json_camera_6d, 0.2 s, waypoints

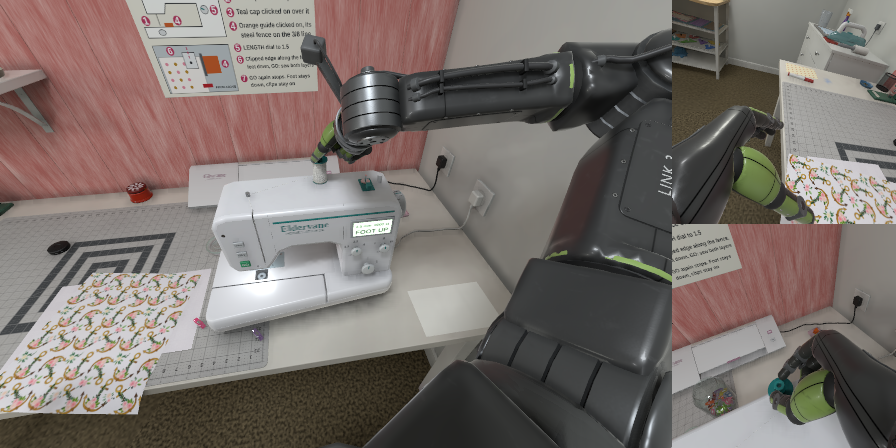R -30 -137 507, -59 31 74, 53 -54 65, 7, tips 14 32 124, 15 63 125, 7 45 63, -10 43 56, -22 42 51. L -569 262 355, -33 -1 94, 91 -27 32, 96, tips 15 12 123, 21 -106 124, 4 -106 125, -13 -107 122, -28 -104 102. Base. Head -35 42. Camera 595, 0 -75 -67
{"right": {"position": [-0.030, -0.137, 0.507], "rotation": [-0.609, -0.777, -0.158, 0.525, -0.545, 0.654], "gripper": 0.007, "thumb": [0.014, 0.032, 0.124], "index": [0.015, 0.063, 0.125], "middle": [0.007, 0.045, 0.063], "ring": [-0.010, 0.043, 0.056], "little": [-0.022, 0.042, 0.051]}, "left": {"position": [-0.569, 0.262, 0.355], "rotation": [-0.250, -0.963, -0.101, 0.909, -0.269, 0.318], "gripper": 0.096, "thumb": [0.015, 0.012, 0.123], "index": [0.021, -0.106, 0.124], "middle": [0.004, -0.106, 0.125], "ring": [-0.013, -0.107, 0.122], "little": [-0.028, -0.104, 0.102]}, "base": [0.000, 0.000, 0.000], "head": [-0.616, 0.727]}

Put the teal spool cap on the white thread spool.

{"right": {"position": [-0.030, -0.140, 0.505], "rotation": [-0.607, -0.778, -0.163, 0.524, -0.546, 0.653], "gripper": 0.000, "thumb": [0.016, 0.039, 0.122], "index": [0.017, 0.057, 0.123], "middle": [0.007, 0.045, 0.063], "ring": [-0.011, 0.043, 0.056], "little": [-0.021, 0.041, 0.051]}, "left": {"position": [-0.569, 0.262, 0.355], "rotation": [-0.250, -0.963, -0.102, 0.909, -0.269, 0.318], "gripper": 0.096, "thumb": [0.015, 0.012, 0.123], "index": [0.021, -0.106, 0.124], "middle": [0.004, -0.106, 0.125], "ring": [-0.013, -0.107, 0.122], "little": [-0.028, -0.104, 0.102]}, "base": [0.000, 0.000, 0.000], "head": [-0.616, 0.727]}
